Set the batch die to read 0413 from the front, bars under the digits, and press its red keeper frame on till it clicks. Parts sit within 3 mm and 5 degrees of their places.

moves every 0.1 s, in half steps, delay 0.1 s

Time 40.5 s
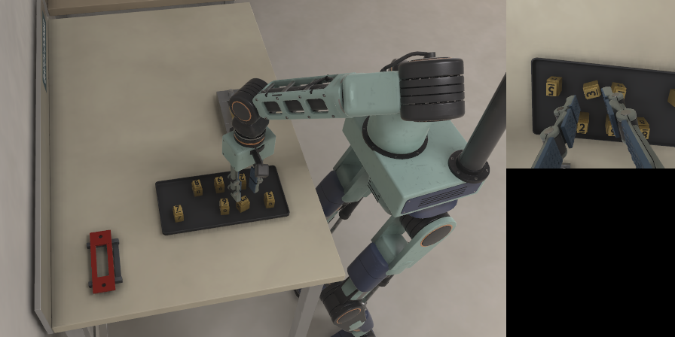C552 R513762442500600501417500444035e575643404

hold
hold
hold
R501512498
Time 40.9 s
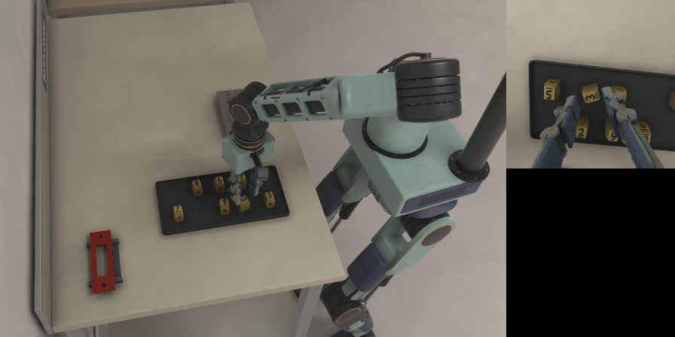C552 R513763442500600500417500444035e575643404

R503526497
R503534497
R500536500
R499526502
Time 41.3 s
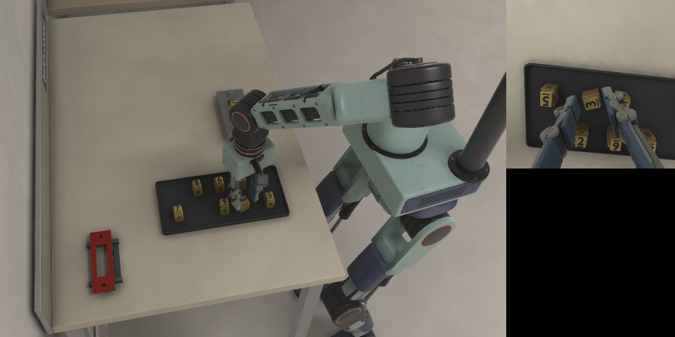C552 R513770441500600500417500444035e571646403

R500514500
hold
R500502500
R500500500500500500465
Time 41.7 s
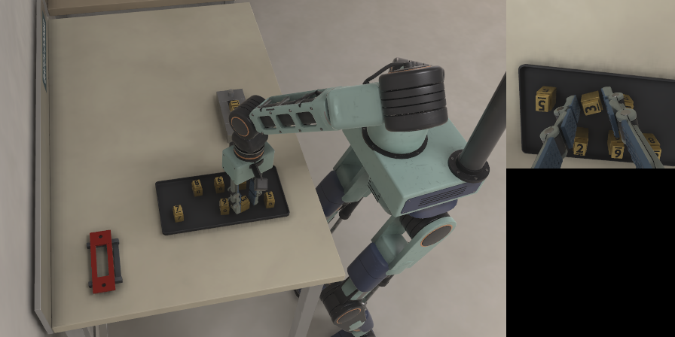C552 R513772441500600500417500444035e570647403

R500500500
hold
hold
hold
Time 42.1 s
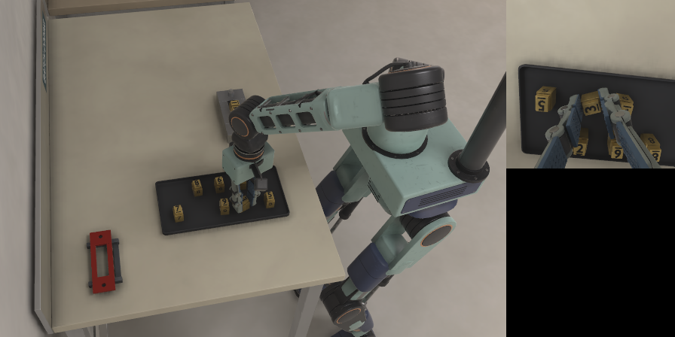C552 R513772441500600500417500444025e570647403

hold
hold
hold
R500478500e517494499
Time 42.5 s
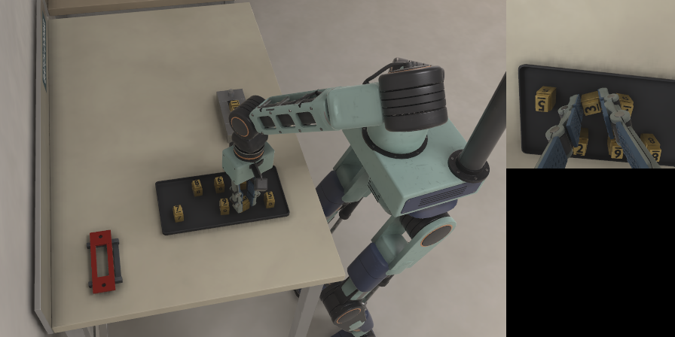C552 R513772441500600500417500444025e570647403

R499454504500496500500
R498430520500484500500
R496418543500466500500
R495440567501440498500
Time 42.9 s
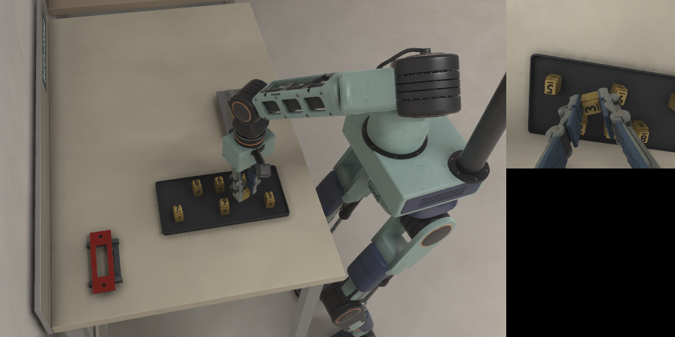C552 R513758446500600500425500434025e576639409

R491470587501420498500e465454569
R488492590500412500500e455462574
R491498585502410501500e458466577
R493498586502408501500e462470578
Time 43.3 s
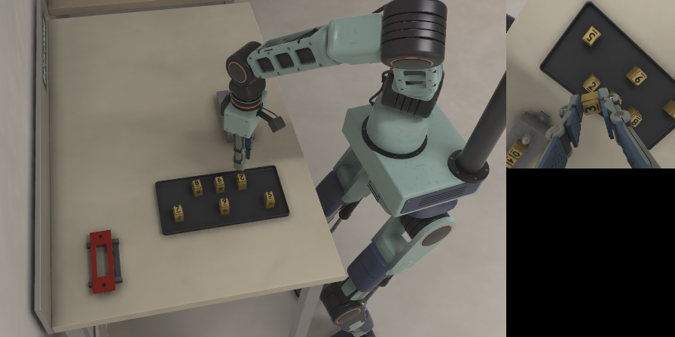C552 R511754465500600500479500402025e567629426

R492498583500410500500e465476577
R489500585500408500500e466482578
R489500585502408501500e470486572
R490498583502408501500e473490569
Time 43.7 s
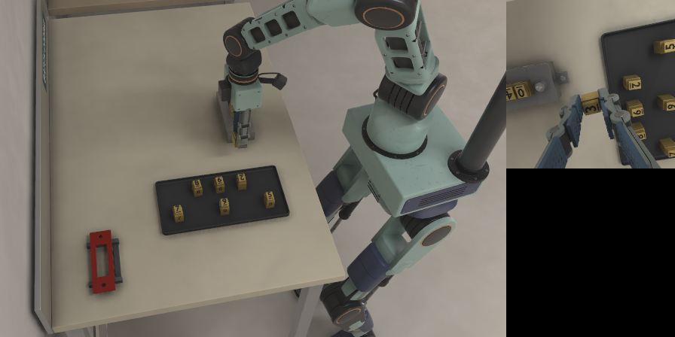C552 R509754483500600500545499411025e559625442

R491498585502408501500e474494567
R492498583500410500500e475498563
R491500585499408502500e477500564
R491500587499410502500
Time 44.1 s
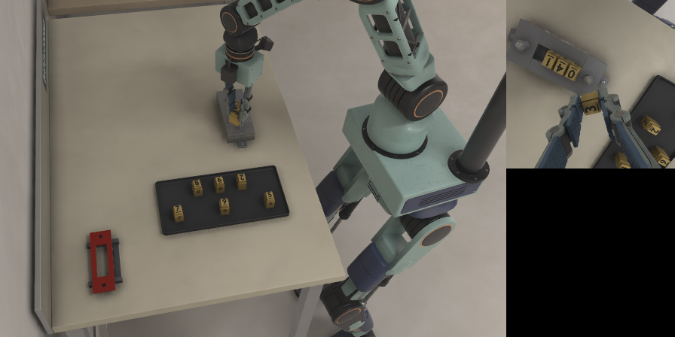C552 R507754501500600500591500459025e553625457

R490500589502412501500
R491504587502424501500
R493508581502440501500
R494514557502462501500
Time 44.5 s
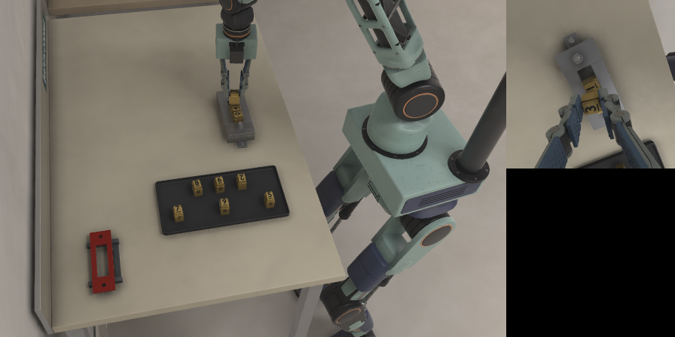C552 R505755520500600500599500514025e548627470

R497516530500482500500
R499510512
R499502502499498502500
R501498498
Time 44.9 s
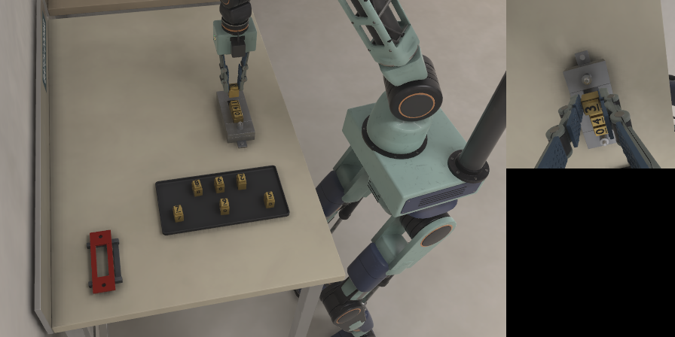C552 R504758524500600500597500523025e546629474

hold
R500502500
R499508498
R499516496
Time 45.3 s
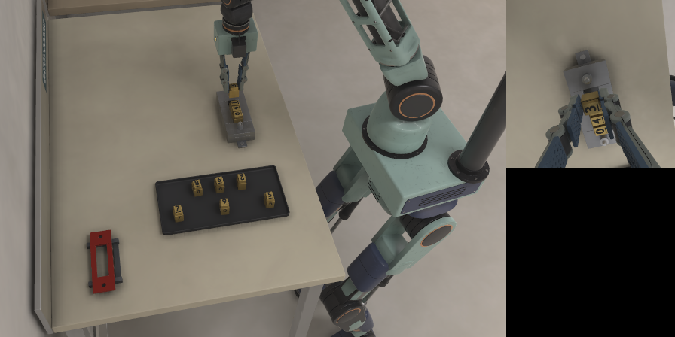C552 R504758524500600500597500523025e546629474

R499526496
R499530498
R501526498
R501520498e495506511
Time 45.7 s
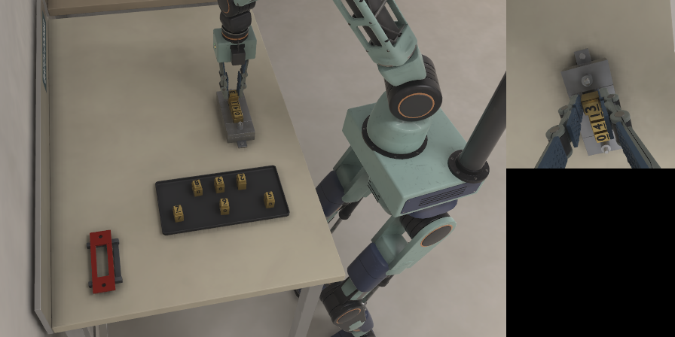C552 R504764523500600500597500523025e543631475

R500518500e495506511
R500520500e491508508
R500512500e493504504
Re498500501
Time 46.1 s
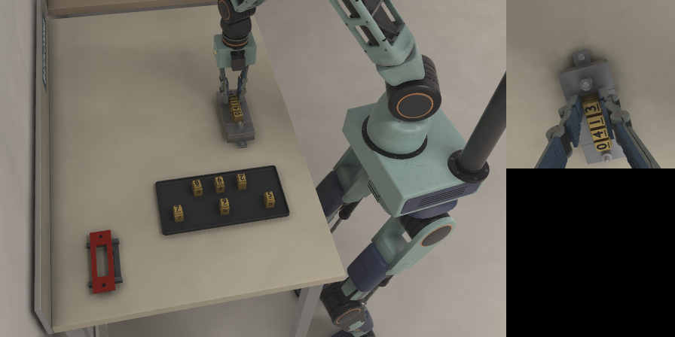C552 R504768523500600500597500523025e541632477

hold
hold
R498502499502500501511
hold
R500502500500500500500
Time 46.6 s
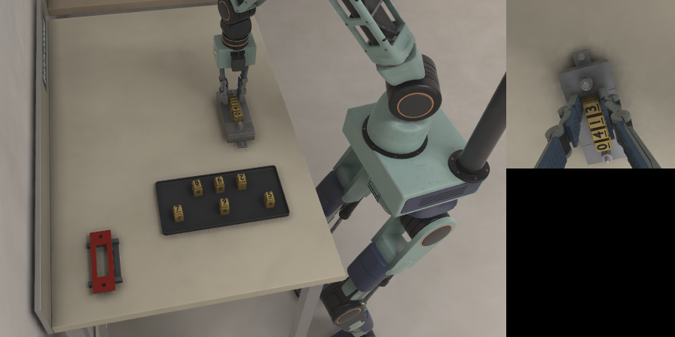C552 R504768523500600500597500523035e541632477

hold
R500488500
R500470500
R489456480
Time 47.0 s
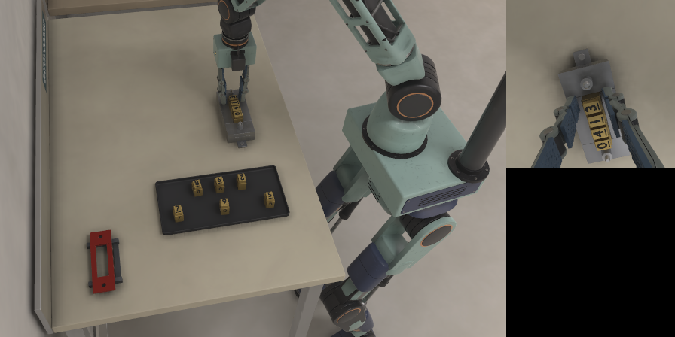C552 R504765523500600500597500523036e543631476

R468454445
R450464414501500498522
R442482399
R441496397
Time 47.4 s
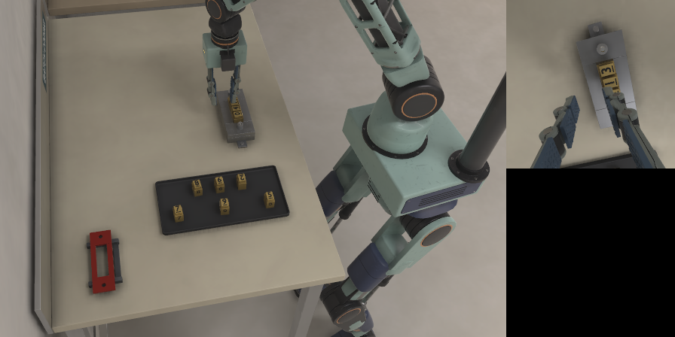C552 R495757507500600500597500523046e546628466

R440500394
R438500392e487516446
R438500392e485520444
R438500392
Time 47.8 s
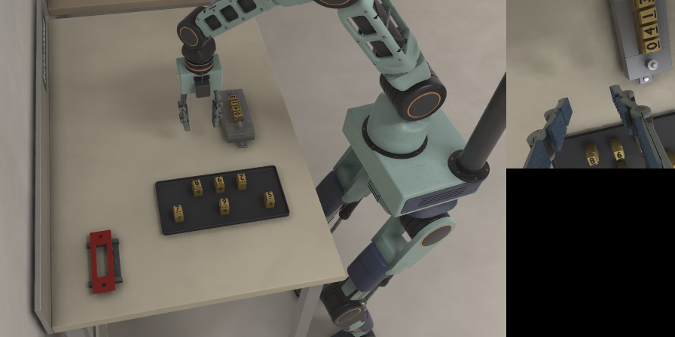C552 R482757484501600501597499523058e543632455

R438500394499502502500
R440500392
R438502392
R440502394e479538452
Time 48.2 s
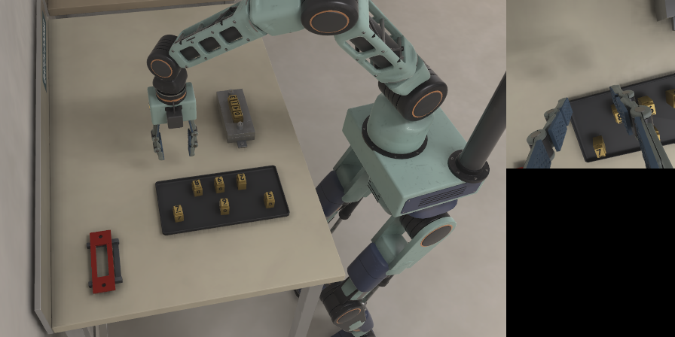C552 R469757461500600501598500522058e540638444

R438500394e477542451
R438500392e476546455
R440500394e474550461
R440500394e473556463
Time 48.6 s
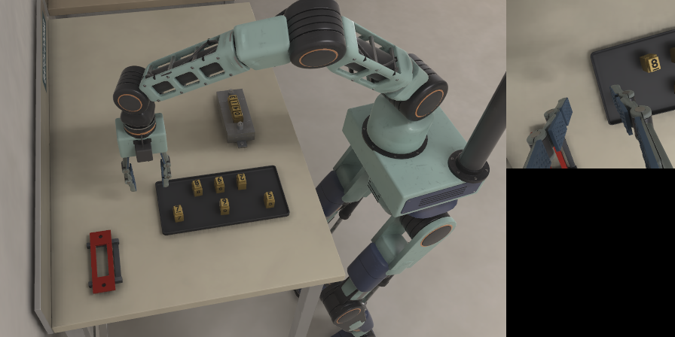C552 R456757437501600501598499522058e534648434

R440500394
R440502394
R438506394
R443516404498502501500
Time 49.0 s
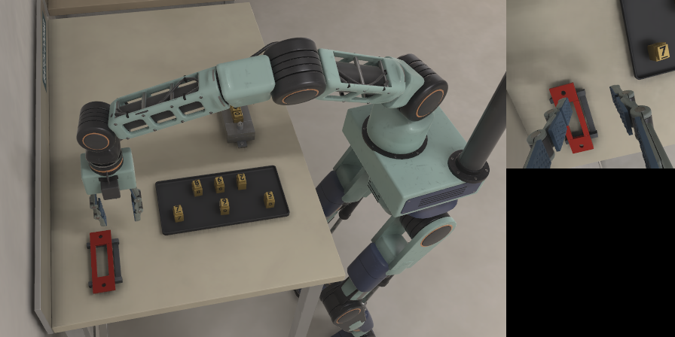C552 R443758414501600501598499522058e526665428

R451534421
R465542448
R483538474
R494522492
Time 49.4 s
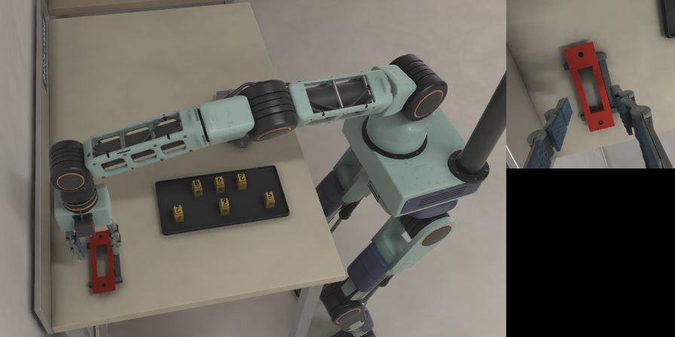C552 R436766402501600501598499521058e519684428

R498508499
hold
hold
hold
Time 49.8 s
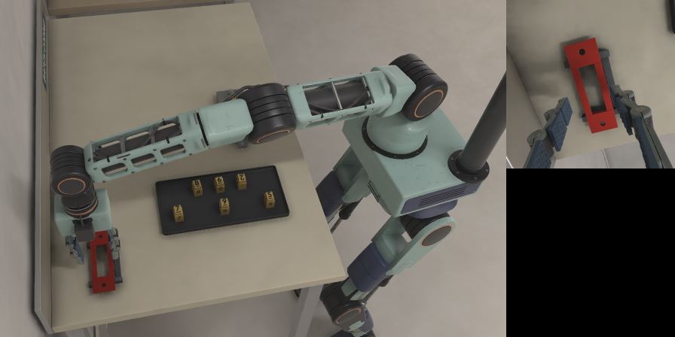C552 R436767402500600500598500521058e519684428

R503504505500498500500
R504508507
R505516506
R503522503500498500500
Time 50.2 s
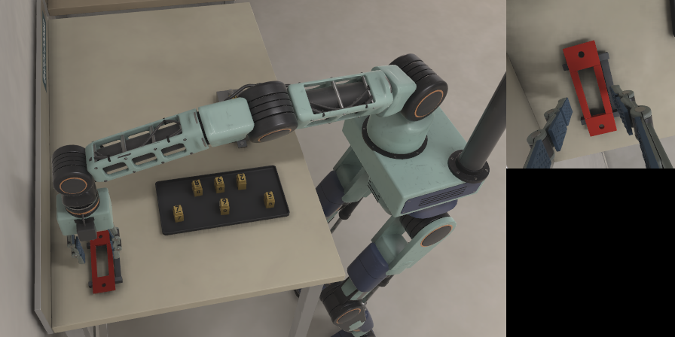C552 R437769403500600500598500522058e519682427

R501526502
R499526502
R500520500
R500512500
